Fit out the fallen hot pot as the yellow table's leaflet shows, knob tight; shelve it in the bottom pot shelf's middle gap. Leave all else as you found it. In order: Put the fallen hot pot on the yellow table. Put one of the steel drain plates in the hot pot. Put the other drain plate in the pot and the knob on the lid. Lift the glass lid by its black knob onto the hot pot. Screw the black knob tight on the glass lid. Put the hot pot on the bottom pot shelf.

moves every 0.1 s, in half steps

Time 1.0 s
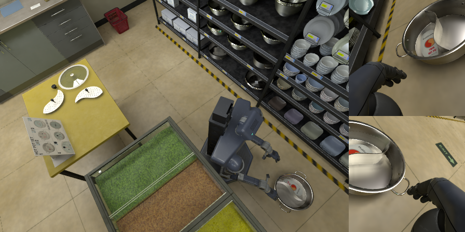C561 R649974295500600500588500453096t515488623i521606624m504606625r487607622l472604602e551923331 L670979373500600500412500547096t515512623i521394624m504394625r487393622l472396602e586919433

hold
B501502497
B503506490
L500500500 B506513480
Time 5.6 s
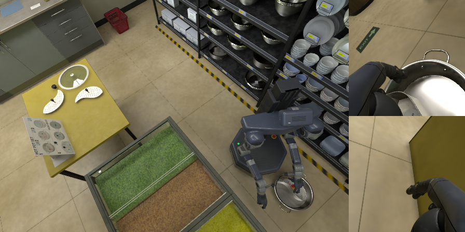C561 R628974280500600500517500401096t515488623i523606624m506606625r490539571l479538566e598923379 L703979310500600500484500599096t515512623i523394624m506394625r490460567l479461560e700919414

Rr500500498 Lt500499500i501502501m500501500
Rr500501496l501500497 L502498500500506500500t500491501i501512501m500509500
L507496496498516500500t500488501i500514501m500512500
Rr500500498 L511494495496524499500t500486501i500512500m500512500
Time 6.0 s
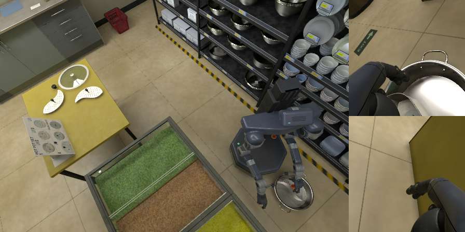C561 R628974280500600500517500401096t515488623i523606624m506606625r490540567l479539560e598923379 L704979310500600500489500599086t515505624i524406626m506402625r490460567l479461560e700919413

Rr500500499 L513492495496532499500t500489500i500510499m500512500
L515490492496536501500t500489500i500511500m500512500
L516490492496536501500t500487500i500512500m500512500
L516492492496536501500t500487500i500513500m500512500
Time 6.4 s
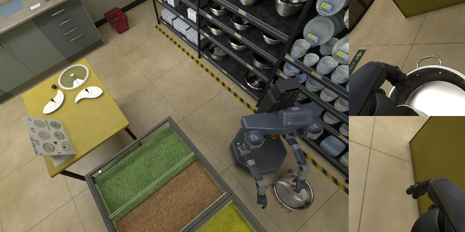C561 R628974280500600500517500401096t515488623i523606624m506606625r490540566l479539560e598923379 L707977308499600497514503599057t515490624i524419625m506417625r490460567l479461560e700920411

L515492492496536501500t500489500i500512500m500512500
L516492492496538501500t500491500i500505500m500511500
L516490492496538501500t500498500i500504500m500505500
L516490492496536501500t500497500m500503500
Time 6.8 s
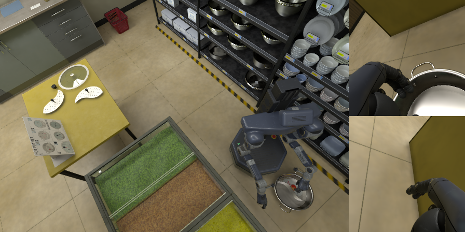C561 R628974280500600500517500401096t515488623i523606624m506606625r490540566l479539560e598923379 L710975306497600495541506591034t515478625i524429625m506430625r490460567l479461560e700922403

L516492492496536501500t500500499i500501500
L516492492496536501500t500492498i499504499m500505498r500499498l500500499
L516492492498536500500t500498500i500501500m501500500r500499500l500500499
L515492492499536502500t500494499i500503499m500503499r500500499
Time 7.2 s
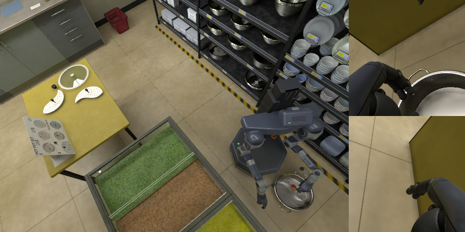C561 R628974280500600500517500401096t515488623i523606624m506606625r490540566l479539560e598923379 L714973304494600493564509576026t515474623i523433625m506433624r490460565l479461559e701923393

L516492492499536502500t501489498i500505499m500505499r500500497l500500498
L517492494497536503500t500502501i500498501m500499501r500500501l500500501
L516492492497536503500r500500501l500500501
L515492492499532502500i500496501
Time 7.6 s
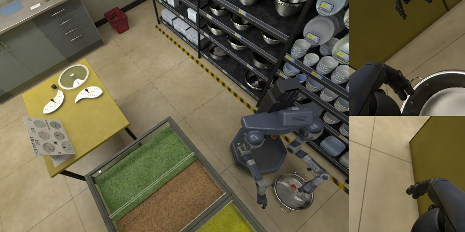C561 R628974280500600500517500401096t515488623i523606624m506606625r490540566l479539560e598923379 L717972302490599493582512555026t515473624i524432626m506433625r490460566l479461559e704922380

L511492495500524502500m500498500
L506496499500514500500
L502498500
hold
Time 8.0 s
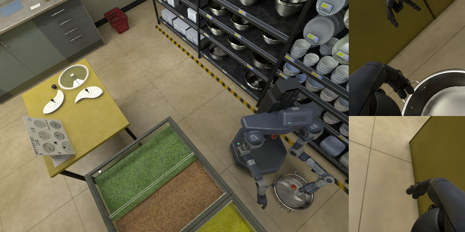C561 R628974280500600500517500401096t515488623i523606624m506606625r490540566l479539560e598923379 L719971302489599494588513545030t515476625i523431626m506431625r490460566l479461560e706921374

hold
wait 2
R500500500 L500500500
R500508500e500508500 L500508500e501508498
R500520500e500522500 L500520500e500522498
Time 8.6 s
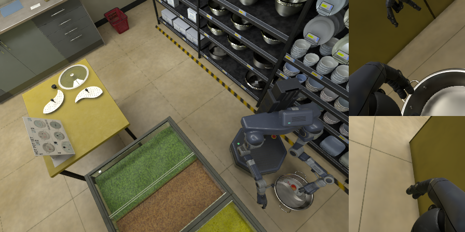C561 R628975280500600500517500401096t515488623i523606624m506606625r490540566l479539560e598923379 L719972302489599494588513545030t515476625i523431626m506431625r490460566l479461560e706922374

R500534500e500536500 L500532500e500536498
R500544500e500542500 L500544500e501542498
R500552500e500542500 L500554500e501542498
R500548500e500540500 L498548500e502540500
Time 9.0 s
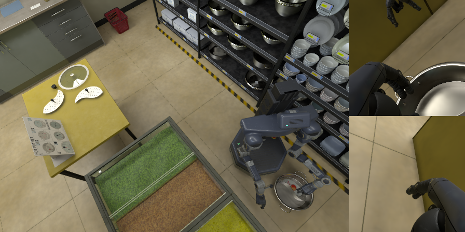C561 R628986280500600500517500401096t515488623i523606624m506606625r490540566l479539560e598932379 L719983302489599494588513545030t515476625i523431626m506431625r490460566l479461560e706930374

R500540500e500540500 L498538500e500540500
R499536502e500540500 L500536502e500540498
R500538502e500540500 L500538502e500540498
R500538500e500540500 L500538500e502540500
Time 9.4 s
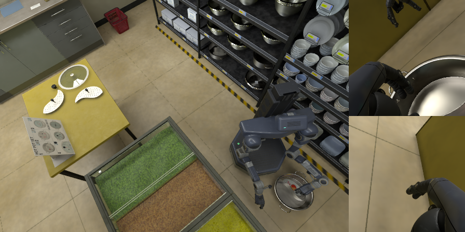C561 R629994280500600500517500401096t515488623i523606624m506606625r490540566l479539560e598941379 L719991302489599494588513545030t515476625i523431626m506431625r490460566l479461560e706939374

R500538500e500540500 L500538500e502540500
R500538500e500540500 L500538500e501540498
R500536500e500540500 L500538500e500540498
R500536500e500540500 L500536500e500540498
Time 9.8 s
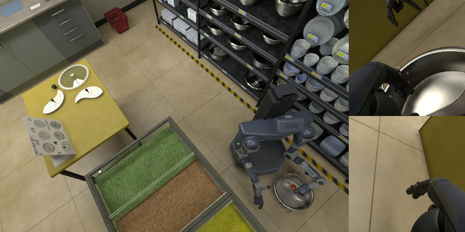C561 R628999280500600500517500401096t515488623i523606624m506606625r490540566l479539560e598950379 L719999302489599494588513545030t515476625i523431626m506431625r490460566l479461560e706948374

R500530500e500540500 L500528500e500540500
R500516500e500530500 L500516500e500530500
hold
hold
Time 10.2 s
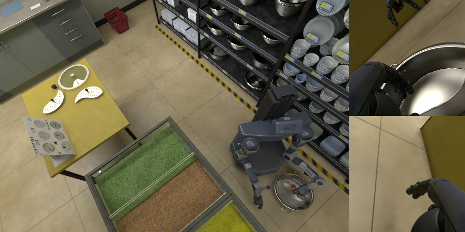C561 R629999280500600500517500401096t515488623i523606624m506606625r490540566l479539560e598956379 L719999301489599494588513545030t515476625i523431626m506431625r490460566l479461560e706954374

hold
hold
hold
L499522502500502500500
L497544503
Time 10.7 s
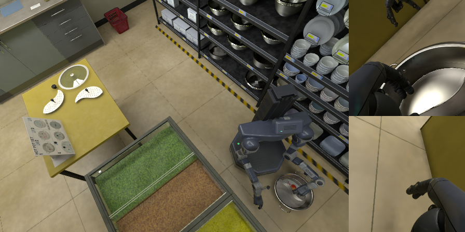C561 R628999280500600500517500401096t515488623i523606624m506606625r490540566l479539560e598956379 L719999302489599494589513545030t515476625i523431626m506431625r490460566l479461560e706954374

L497550503500502500500
L498546500
L498544500
L500540500
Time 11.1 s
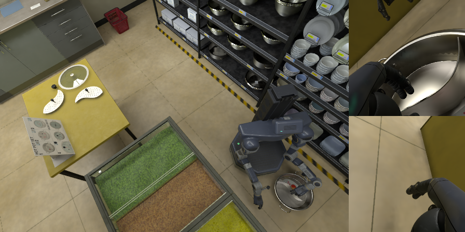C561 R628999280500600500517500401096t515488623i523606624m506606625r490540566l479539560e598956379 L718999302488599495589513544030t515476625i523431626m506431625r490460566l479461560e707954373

L500536500
L500530500
L500518502
hold
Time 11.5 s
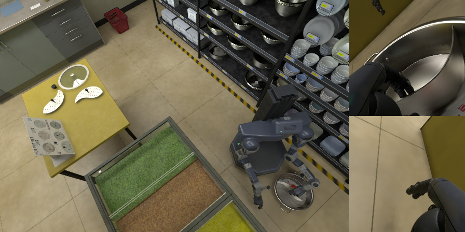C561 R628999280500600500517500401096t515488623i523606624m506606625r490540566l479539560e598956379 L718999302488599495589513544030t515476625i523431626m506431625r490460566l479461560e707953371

L500500500
hold
R499496502t500504501i500493501m500496500 Lt500494500i500505500m500504500
R493476506493498504500t500512501i500485501m500488500 Li500506500m500505500
R485452508487498507500i501486501m500488500 Lt500494500i500506500m500505500
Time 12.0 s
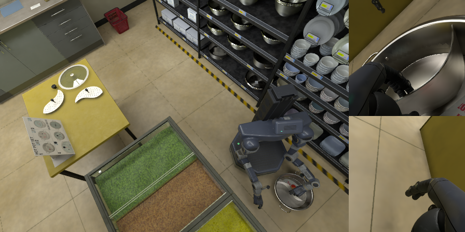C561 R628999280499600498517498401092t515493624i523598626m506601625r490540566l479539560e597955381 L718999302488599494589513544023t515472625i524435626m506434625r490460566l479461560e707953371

R479428514482496509500t500513500i501489500m500488500 Lt500495500i500506500m500505500
R473414515476494512500t500512500i500489500m500488500 Lt500495500i500506500m500505500
R471408517474494513500t500513500i500489500m500488500 Lt500495500i500506500m500505500
R473406517474494513500t500513500i500489500m500488500 Lt500495500i500506500m500505500
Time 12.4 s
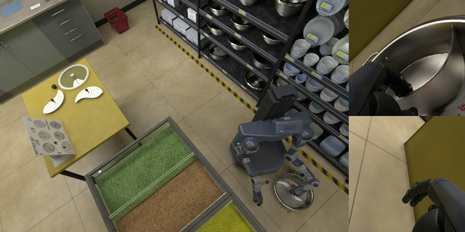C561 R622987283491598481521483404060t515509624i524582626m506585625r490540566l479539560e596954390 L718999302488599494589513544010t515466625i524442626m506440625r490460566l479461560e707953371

R473406517474492513500t500512500i500490500m500488500 Lt500495500i500506500m500505500
R471408517476492512500t500509500i500495500m500495500 Lt500495500i500506500m500505500
R471408517476492510500t500502500i500496500m500495500 Lt500498500m500505500
R471408516474490511500t500502500m500497500 Lt500500499i500503499m500505500
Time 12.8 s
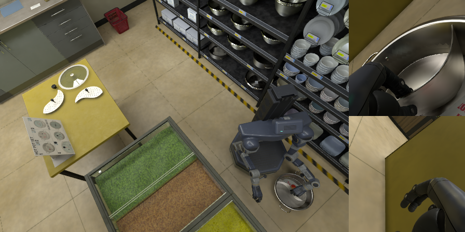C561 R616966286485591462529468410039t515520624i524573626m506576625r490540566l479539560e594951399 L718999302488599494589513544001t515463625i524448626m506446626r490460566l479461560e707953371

R471408516474490513500t500505499i500495499m500495499r500500499l500500499 Lt501482493i498510496m499507496r500500499l500500499
R471410516476490512500t500502500i500500499m500498500r500501500e483488525 Lt504466483i495517492m499513491r500500497l500500497
R471410517476488510500i500501500 Lt506456474i493522488m498518487l501500497
R473414515476488510500 Lr500500497
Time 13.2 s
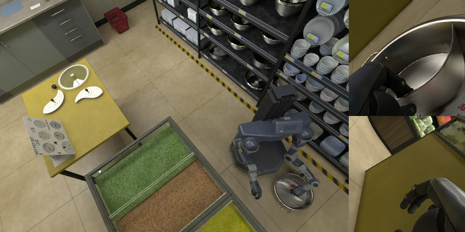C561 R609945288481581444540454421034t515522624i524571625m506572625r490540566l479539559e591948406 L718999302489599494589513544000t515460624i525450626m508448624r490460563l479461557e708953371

R478432512482492509500l500500501 Li492521489m496517489r500500497l501499498
R485452508487494507500 Lt507459475l501499498
R491474504493496504500r500499500 Li493522488r500500497l500500498
R497492503 Lr500500497l500500498
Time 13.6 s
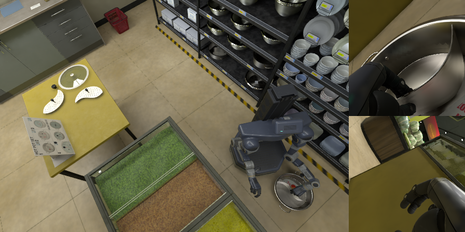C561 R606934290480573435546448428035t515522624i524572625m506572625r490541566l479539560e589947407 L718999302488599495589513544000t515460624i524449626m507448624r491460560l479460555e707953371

hold
Lr499499498l500499498
hold
hold
Lr500499499l500499499
hold
L500496500
L500494500m497518488r500499499
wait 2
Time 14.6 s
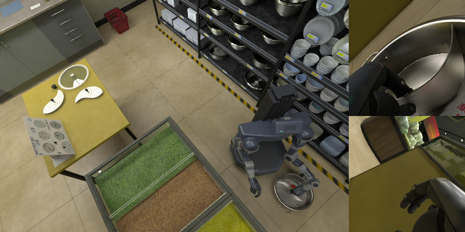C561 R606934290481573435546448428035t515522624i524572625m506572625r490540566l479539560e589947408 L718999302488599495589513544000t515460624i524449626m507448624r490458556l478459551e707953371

L499474496500496500500
L500452492500488500500
L500440485498478500500
L501436481498470500500
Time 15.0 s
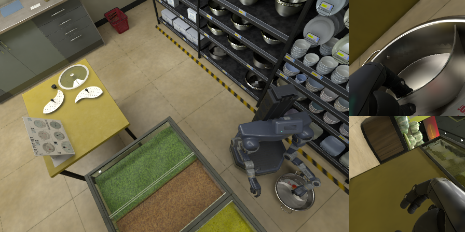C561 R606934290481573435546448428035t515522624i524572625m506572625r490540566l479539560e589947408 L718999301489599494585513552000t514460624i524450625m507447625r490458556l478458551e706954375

L501436477500464500500
L501438477500462500500
L499442478498464500500
L499442478498464499500
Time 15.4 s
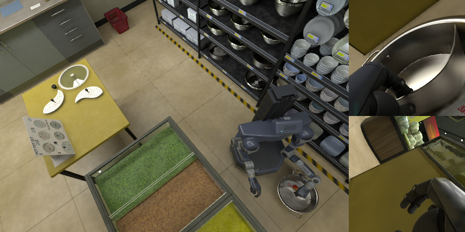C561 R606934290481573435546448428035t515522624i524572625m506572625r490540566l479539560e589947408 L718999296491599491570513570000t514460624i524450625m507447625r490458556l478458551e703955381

L499440478500464498500t509459475r500499499
L499440478500464500500
L499442478500464500500
L499442478498464500500
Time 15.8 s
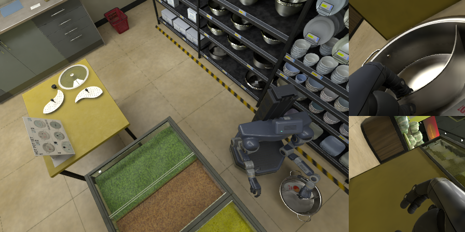C561 R606934290481573435546448428035t515522624i524572625m506572625r490540566l479539560e589947408 L718993291494599489545512588000t515460624i524450625m507447625r490457556l478458551e702956385

L499440478498464500500
L498442482500464500500
L495442489500464500500
L493444496500464500500
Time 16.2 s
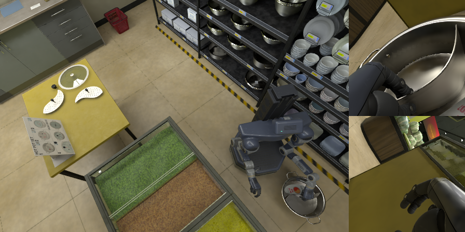C561 R606934290481573435546448428035t515522624i524572625m506572625r490540566l479539560e589947408 L717981287497599488520512597000t515460624i524450625m507447625r490457556l478458551e701956387

L491444506500464500500
L490446519498464500500
L486446528498464499500
L485446532500464500500
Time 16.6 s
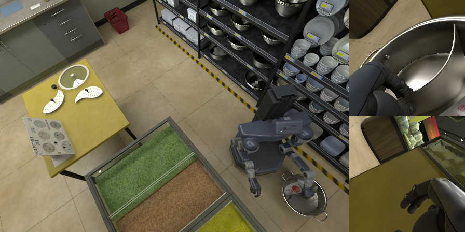C561 R606934290481573435546448428035t515522624i524572625m506572625r490540566l479539560e589947408 L715971290501599487493513599000t515460624i524450625m507447625r490457556l478458551e702956392

L484448535500464500500
L486452534500464500500
L489460530500472500500
L493468520500480500500
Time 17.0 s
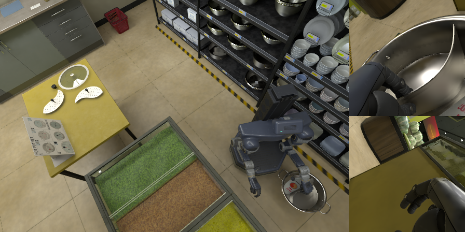C561 R605934290481573435546448428035t515522624i524572625m506572625r490540566l479539560e589947408 L712962297504599487469513594000t515460624i524449626m507447624r490457556l478458551e703956394

L494480510500490500500
L499488502500496500500
hold
hold
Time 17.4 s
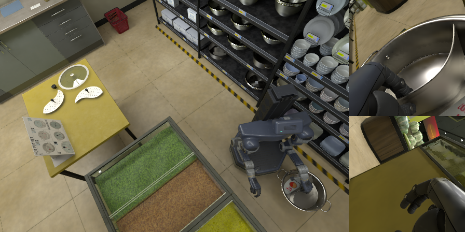C561 R606934290481573435546448428035t515522624i524572625m506572625r490540566l479539560e589947408 L712960298505599488464513592000t515460624i524449626m507447625r490457556l478458551e703956394

hold
hold
hold
L499496502
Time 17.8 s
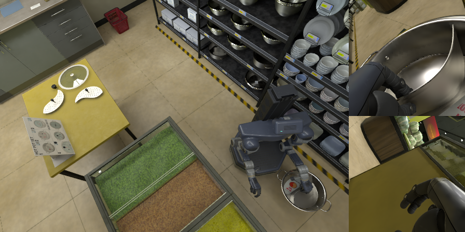C561 R606934290481573435546448428035t515522624i524572625m506572625r490540566l479539560e589947408 L712960298505599488464513592000t515460624i524449626m507447625r490457556l478458551e703956394

hold
hold
hold
R500496500 L500490500
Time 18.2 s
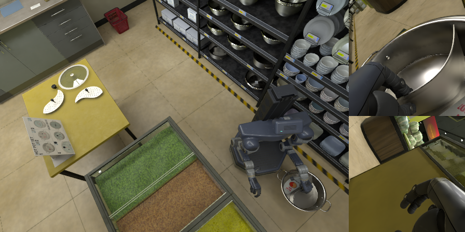C561 R606934290481573435546448428035t515522624i524572625m506572625r490540566l479539560e589947408 L712961299505599488464513592000t515460624i524449626m507447625r490457556l478458551e703956394

R500492500e501494498 L500486500e499494494
R500484502e502484500 L500478500e499484496
R499476502e500474500 L500470500e500474498
R498468500e500468500 L500462502e500468498
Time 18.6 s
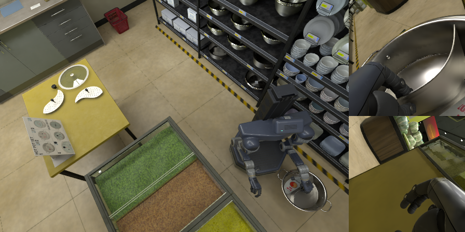C561 R605931290481573435546448428035t515522624i524572625m506572625r490540566l479539560e589944407 L712957298505599488464513592000t515460624i524449626m507447625r490457556l478458551e703953394

R500460500e500462498 L500454502t510459475m497519488e499462496
R500454502e501462496 L499448502e499460494
R500448502e503466489 L498442500e497460488
R500452500e502464493 L500448500e498460490
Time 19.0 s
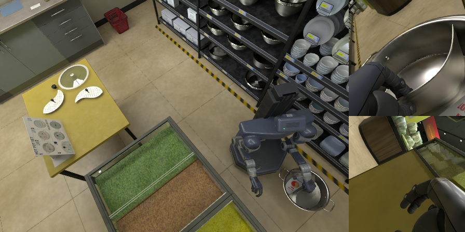C561 R606922290481573435546448428035t515522624i524572625m506572625r490540566l479539560e590936406 L712949299505599488464513592000t516460624i524449626m507447625r490457556l478458551e702944393

R498458500e501460498 L500452502e499460496
R499460502e500460500 L500454502e500460498
R499460502e500460500 L500454502e499460496
R500462502e498460500 L498456500e500460498
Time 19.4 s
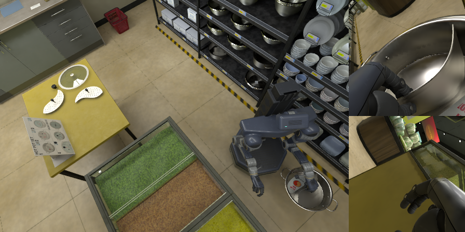C561 R605913290481573435546448428035t515522624i524572625m506572625r490540566l479539560e590927406 L712939298505599488464513592000t516460624i524449626m507447625r490457556l478458551e702935393

R500460500e500460498 L498454500e499460496
R500460502e500460500 L500454502e500460498
R499458502e501460498 L500452502e499460496
R499458502e500460498 L500454502e499460496
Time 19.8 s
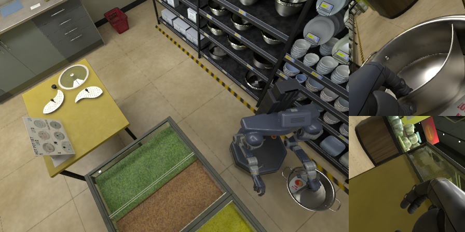C561 R606904290481573435546448428035t515522624i524572625m506572625r490540566l479539560e590918406 L712931298505599488464513592000t516460624i524449626m507447625r490457556l478458551e702927393

R500460500e500460500 L498454500e499460496
R500458500e501460498 L498452500e499460496
R499458502e500460500 L500452502e499460496
R499460502e500460500 L500454502e500460498
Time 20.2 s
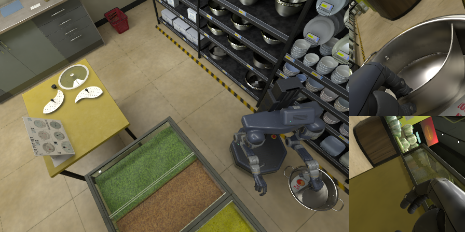C561 R605894290481573435546448428035t515522624i524572625m506572625r490540566l479539560e590910406 L712920298505599488464513592000t516460624i524449626m507447625r490457556l478458551e702918393

R500462502e500460500 L500456502e500460498
R500458502e500462498 L498454500e499460496
R500460502e500460498 L498454500e499460496
R500462500e500460500 L499456502e500460498
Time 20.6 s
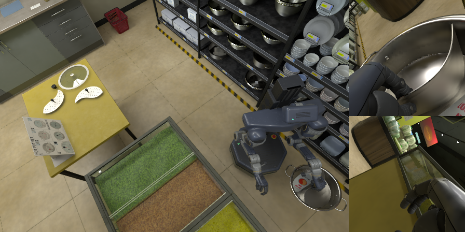C561 R606886290480573435546448428035t515522624i524572625m506572625r490540566l479539560e590901406 L712913298505599488464513592000t516460624i524449626m507447625r490457556l478458551e702909393

R498460500e500460500 L500454502e499460496
R499458502e500460498 L500452502e499460496
R500458502e500460498 L500452502e499460494
R500460502e500460500 L500454502e499460496
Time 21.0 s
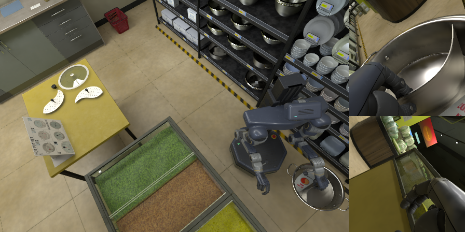C561 R606877290481573435546448428035t515522624i524572625m506572625r490540566l479539560e590892406 L712903298505599488464513592000t516460624i524449626m507447625r490457556l478458551e702900393

R500458502e502460500 L498452500e499460496
R499458502e502460500 L498452500e499460496
R499460502e500460500 L499454502e500460498
R499462502e498460500 L500456502e500460498
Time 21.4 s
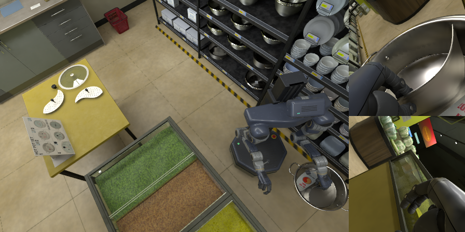C561 R605868290481573435546448428035t515522624i524572625m506572625r490540566l479539560e590883406 L712894298505599488464513592000t516460624i524449626m507447625r490457556l478458551e702891393

R500460502e500460498 L500454502e499460496
R500462502e500460500 L500456502e500460498
R499466502e499458504 L499460502e500460502
R499474502e498458509 L499470502e501464504
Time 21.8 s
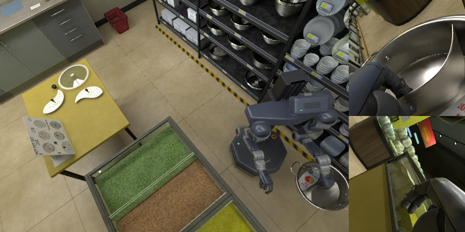C561 R606860290481573435546448428035t515522624i524572625m506572625r490540566l479539560e590874407 L712886298505599488464513592000t516460624i524449626m507447625r490457556l478458551e702882394

R500482500e499474504 L498478500e501476506
L500486500
R499496502 L500490502
hold
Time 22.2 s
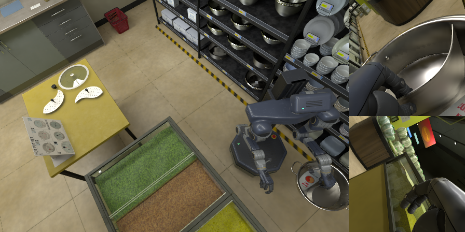C561 R605858290481573435546448428035t515522624i524572625m506572625r490540566l479539560e589870408 L712885298505599488464513592000t516460624i524449626m507447625r490457556l478458551e703879394

hold
R500498502
hold
R500496502 L500490502
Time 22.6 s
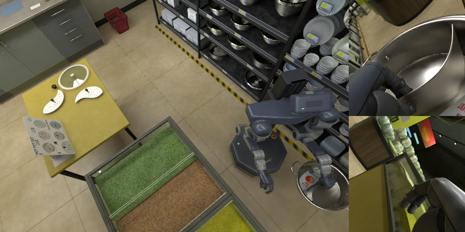C561 R606858290481573435546448428035t515522624i524572625m506572625r490540566l479539560e589870408 L712884298505599488464513592000t516460624i524449626m507447625r490457556l478458551e703879394

R499488502e500492498 L500482502e499490496
R499480502e500482498 L500474502e499480496
R500472502e500474498 L498466500e499472496
R500468502e500466498 L499462502e499466496
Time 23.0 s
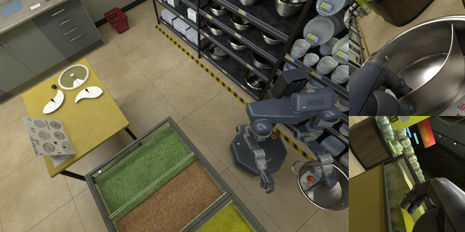C561 R606853290481573435546448428035t515522624i524572625m506572625r490540566l479539560e589867407 L712879298505599488464513592000t516460624i524449626m507447625r490457556l478458551e703876394

R500460502e501462498 L499454502e499462496
R499452502e502464493 L499448502e498460492
R499448502e503466489 L500442502e497460486
R500452502e502466491 L500446502e497460488
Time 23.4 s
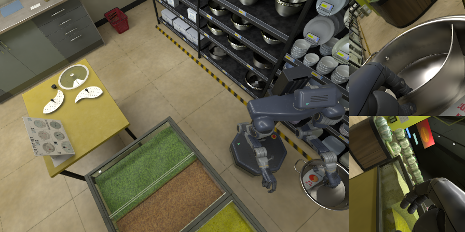C561 R606844290481573435546448428035t515522624i524572625m506572625r490540566l479539560e590859406 L712871298505599488464513592000t516460624i524449626m507447625r490457556l478458551e702867393

R499458502e501462496 L499452502e499460494
R499460502e500460498 L499454502e499460496
R499462502e500460500 L500456502e500460498
R499462502e500460500 L500454502e499460496
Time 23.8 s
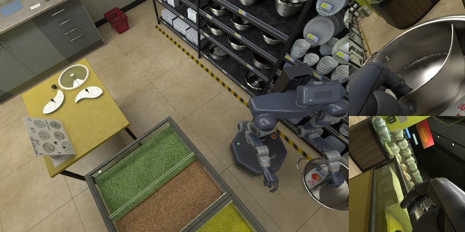C561 R606834290481573435546448428035t515522624i524572625m506572625r490540566l479539560e590850406 L712861298505599488464513592000t516460624i524449626m507447625r490457556l478458551e702859393

R499462502e500460500 L499456502e499460496
R500458502e501462498 L499452502e499460496
R500460502e501460498 L499454502e499460496
R499460502e500460500 L500454502e499460496
